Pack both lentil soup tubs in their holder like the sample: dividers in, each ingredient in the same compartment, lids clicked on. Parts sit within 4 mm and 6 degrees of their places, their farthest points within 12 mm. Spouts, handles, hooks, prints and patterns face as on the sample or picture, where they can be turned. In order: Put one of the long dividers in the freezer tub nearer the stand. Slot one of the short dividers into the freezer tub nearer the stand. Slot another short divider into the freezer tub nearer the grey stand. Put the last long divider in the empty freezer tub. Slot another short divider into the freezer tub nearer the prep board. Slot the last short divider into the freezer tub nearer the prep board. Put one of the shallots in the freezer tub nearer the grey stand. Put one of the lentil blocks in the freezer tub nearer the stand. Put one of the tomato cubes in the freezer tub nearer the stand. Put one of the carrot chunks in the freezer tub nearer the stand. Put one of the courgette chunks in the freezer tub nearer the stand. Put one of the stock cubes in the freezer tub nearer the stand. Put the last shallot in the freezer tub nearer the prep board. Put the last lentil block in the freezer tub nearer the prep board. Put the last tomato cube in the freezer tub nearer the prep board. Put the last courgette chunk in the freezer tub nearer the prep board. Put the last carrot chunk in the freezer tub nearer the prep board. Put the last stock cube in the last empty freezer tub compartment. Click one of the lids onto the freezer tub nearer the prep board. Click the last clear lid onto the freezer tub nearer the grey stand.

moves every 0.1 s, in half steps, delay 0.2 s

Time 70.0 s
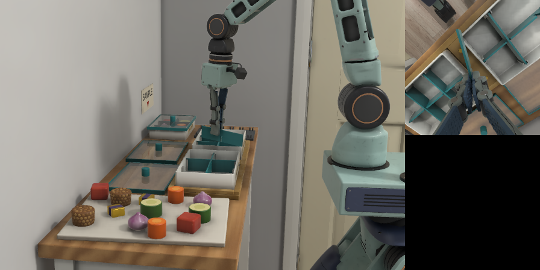C514 R509583615496600503447501415002e578469577

R474502394498466501500
R474502397498466501500
R476504403498468501500
R482510431498478501500
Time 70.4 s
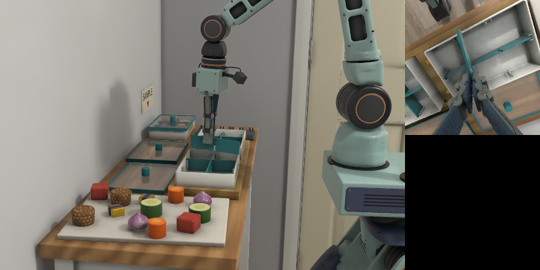C514 R503583589495600502475501403002e581468573

R490512457498486501500
R497508482
hold
hold
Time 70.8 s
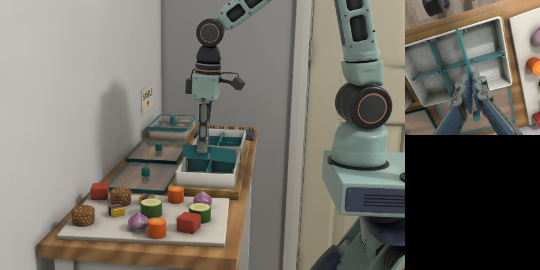C514 R500585578494600501487500401002e579468571

R498500501
hold
R497504500500498500500
R496510498
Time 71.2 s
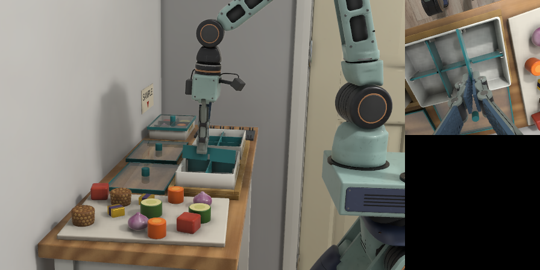C514 R500585578494600501487500401002e579468571

R496512498
R499510498
R503508500
R506506501
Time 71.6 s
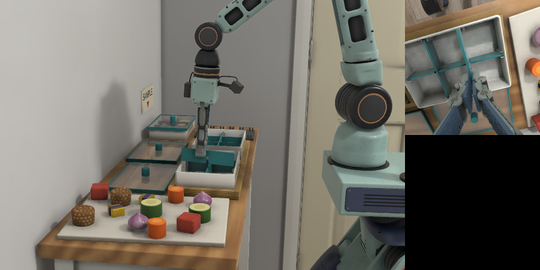C514 R499587578494600501487500401002e577469571

R503508500500500497500
R500512500500500493500
R494518499498500491500
R496524501500500493500
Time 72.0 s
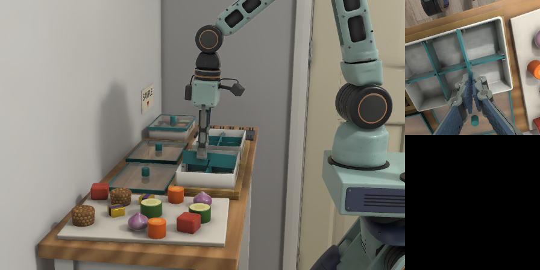C514 R500589578495600501487500401002e576469571

R498528501
R498528501
R500526500
R500526500
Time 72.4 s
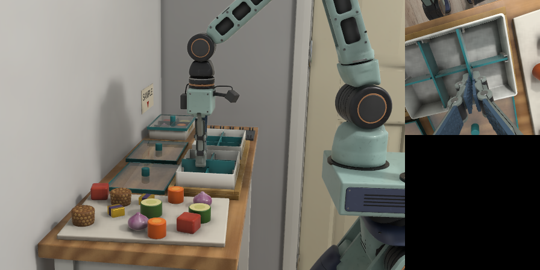C514 R499594578500600500488500401002e569471570

R500516500
hold
hold
R500504500500500500510
R500504500500500500507
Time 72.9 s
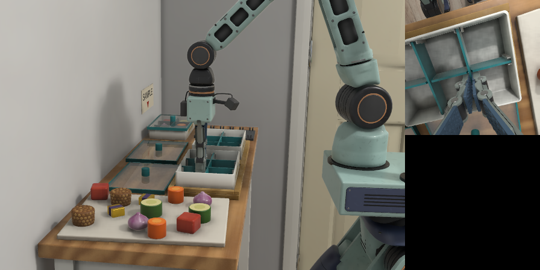C514 R499598578500600500487500401002e566472570

hold
hold
R500494500
R500484500
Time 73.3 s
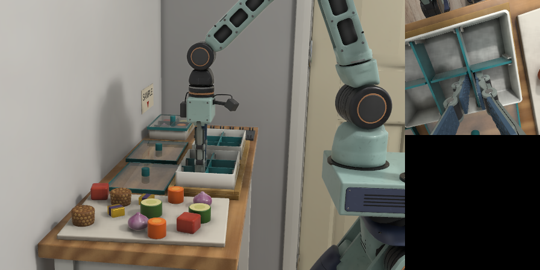C514 R499599578500600500487500401013e566472570

R500468500
R500448500
R501444482500500500540
R501456449499500498540
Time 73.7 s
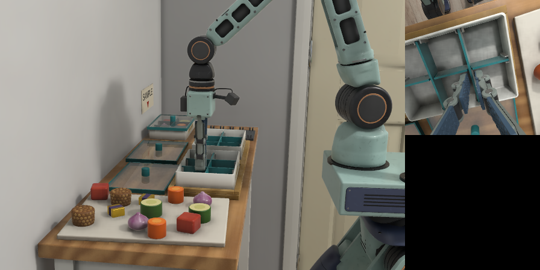C514 R499593578500600500488500401013e569471570

R503476422499500498540
R503496412
R504506406
R503510405500500500500
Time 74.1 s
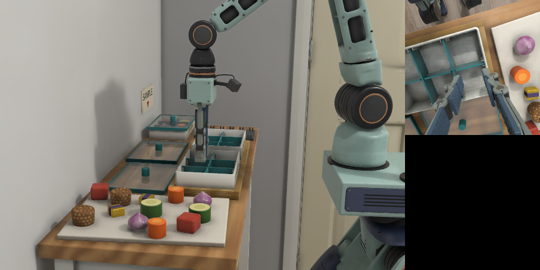C514 R500585565500600500487500401044e574469569

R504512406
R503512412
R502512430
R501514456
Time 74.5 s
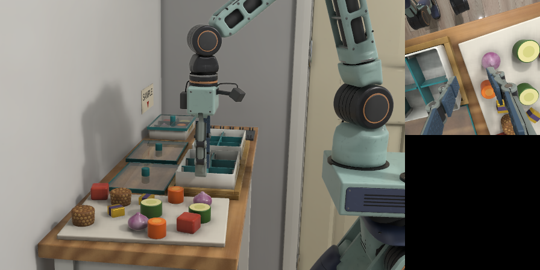C514 R500588544500600500487500401055e573470564

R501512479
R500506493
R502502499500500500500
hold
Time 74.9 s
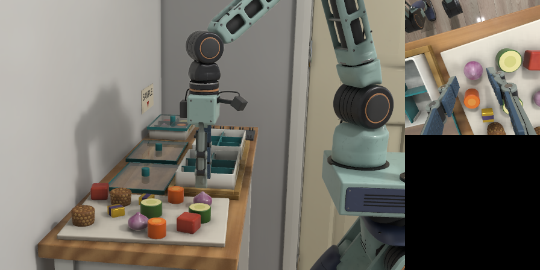C514 R500590536500600500487500401055e570472561

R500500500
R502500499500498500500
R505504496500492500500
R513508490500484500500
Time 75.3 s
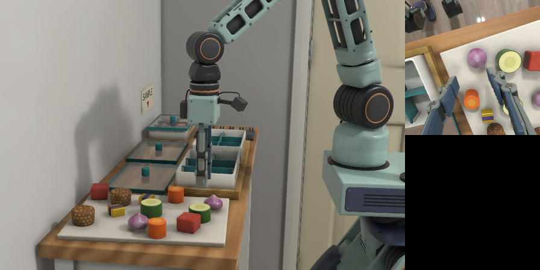C514 R501590536500600500487500401055e569472561

R519512485500476500500
R521514484500474500500
R521514484500474500500
R516520488499480498500
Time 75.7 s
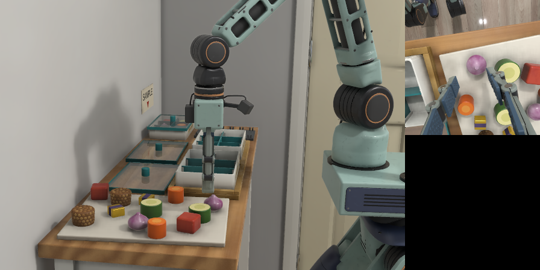C514 R504592533500600500501500400055e570471560

R508526494
R502530499500498500500
R500526500
R500516500
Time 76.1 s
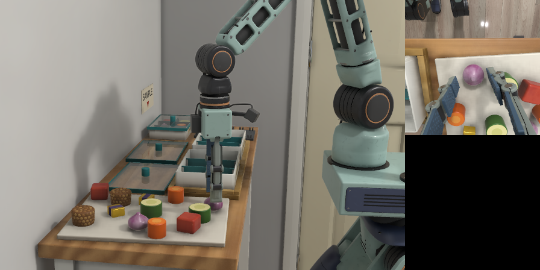C514 R506597531500600500513500401055e569472560

hold
hold
R500500500500500500482
hold
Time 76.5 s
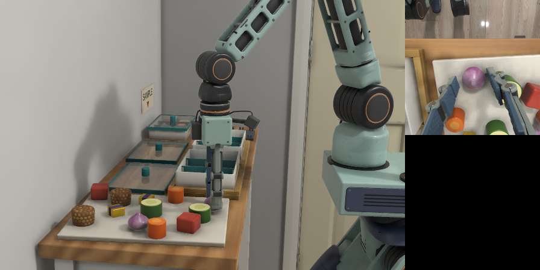C514 R506600531500600500513500401055e567473559

hold
hold
R500500500500500500490
R500500500500500500490
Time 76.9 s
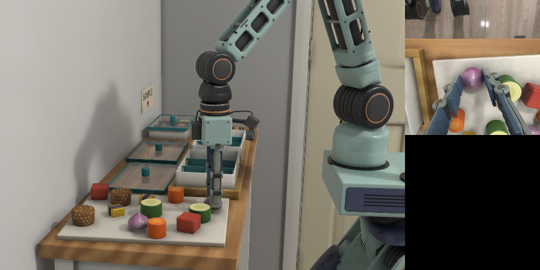C514 R506600531500600500513500401039e567473559

R500500500500500500490
hold
hold
hold
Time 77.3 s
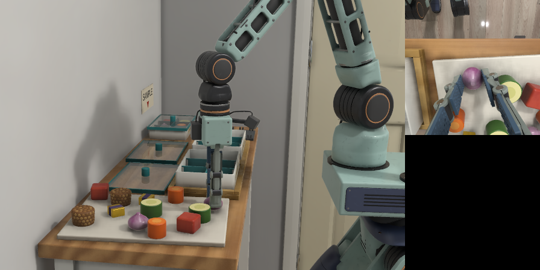C514 R506600531500600500513500401035e567473559

R499470498500500500504
R500440503
R499418518
R498414540500502500500
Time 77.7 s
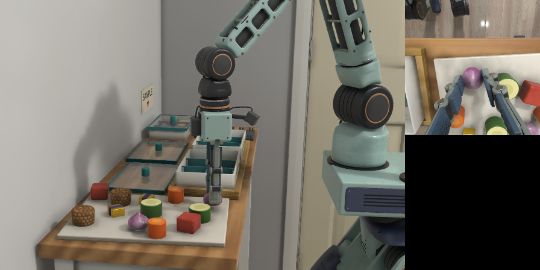C514 R506594531500600500513500401035e571471560

R499442571499506498500
R500476598499508498500
R500496611502506499500
R499502614503506500500
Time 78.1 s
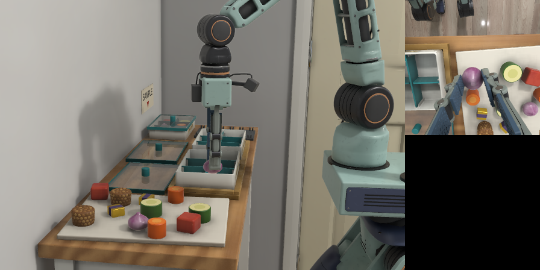C514 R506581546500600499509499400035e580468567

R500504611503508500500
R498502610502508499500
R498504612502506499500
R498504612501506502500
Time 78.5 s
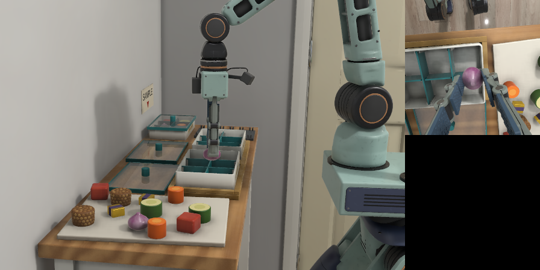C514 R506581568500600500505500400035e582468570

R498502610501508502500
R498502612503508500500
R497504611502506499500
R498504612502506499500
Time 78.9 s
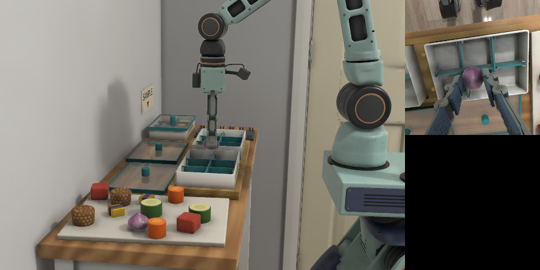C514 R506582593500600499499499400035e580468574

R498502612501508502500e462510516
R498502610501508502500
R498502612503508500500
R498502612503508500500
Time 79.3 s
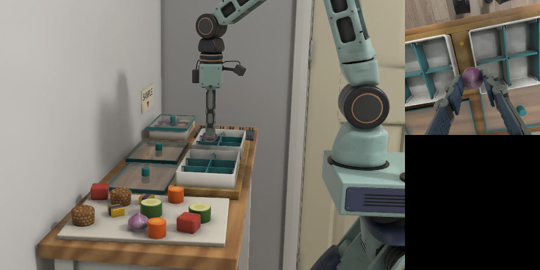C514 R506582618500600499494499400035e573470578

R498504610501506502500
R499506604501506502500
R500510578
R500512546502504499500
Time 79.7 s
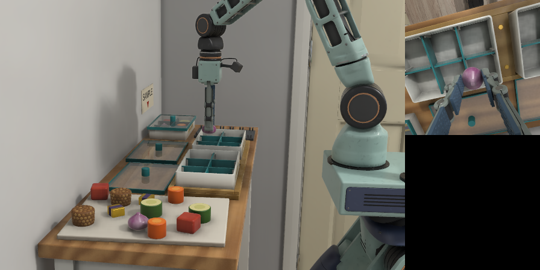C514 R506583642500600499489499401035e563474585

R499508518
hold
R500500500501500502500
hold
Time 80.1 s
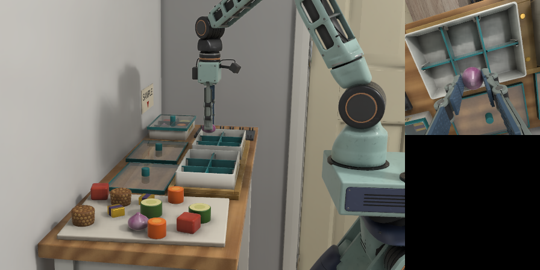C514 R505585651501600500487500401035e557478591

hold
R500514497
R503528498
R502536499
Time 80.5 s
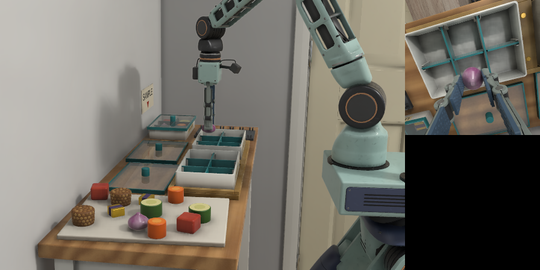C514 R505585651500600500487500401035e558478591

R500538500
R500536500
R500530500500500500510
R500516500500500500505
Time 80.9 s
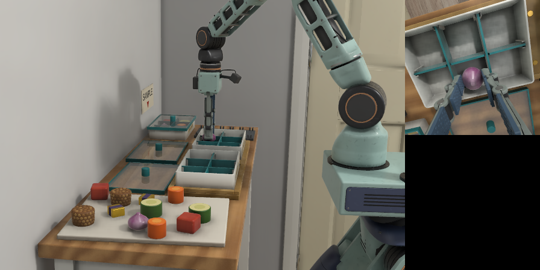C514 R506595651500600500487500401035e554480593

hold
hold
hold
hold
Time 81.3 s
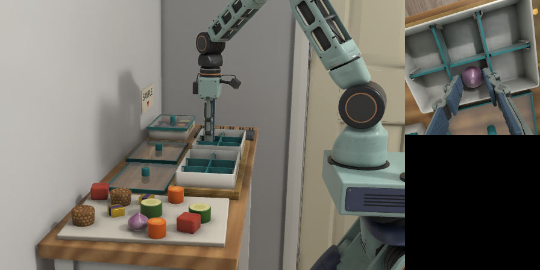C514 R506596651500600500487500401041e553480593

R500496500
R500484500
R500466500
R498452494500500500518
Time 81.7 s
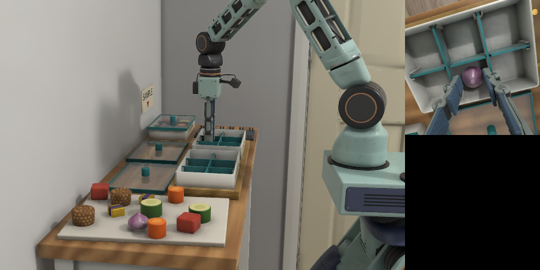C514 R506596651500600500487500401041e554480593

R483452465500494500500
R468462432500490500500
R459480408500488500500
R454496401500488500500
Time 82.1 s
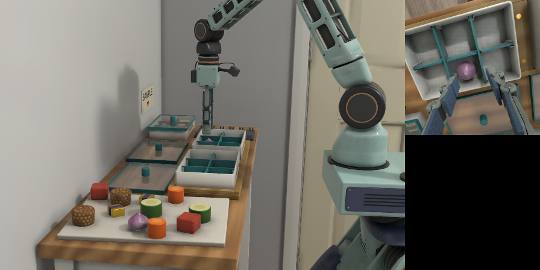C514 R503586646500600500489500401058e557478590

R453504400500486500500
R453504400499486498500
R454504401499486498500
R454506401500486500500
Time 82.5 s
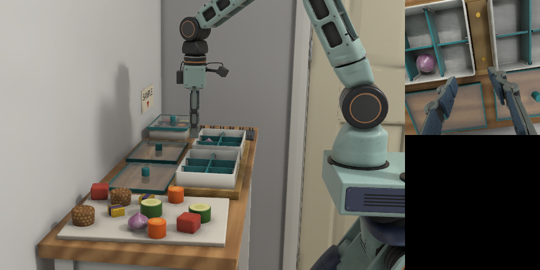C514 R493585624500600501500501400059e559475582

R454504401498488501500
R455504399498488501500
R454504401498486501500e479510466
R453504400498486501500
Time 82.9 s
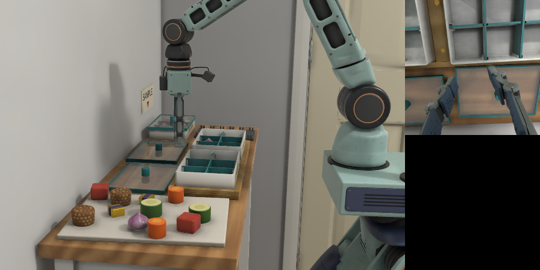C514 R483586602500600501509501400059e557476576

R453504400500486500500
R454504401500486500500
R453504400498486501500
R453504400498486501500
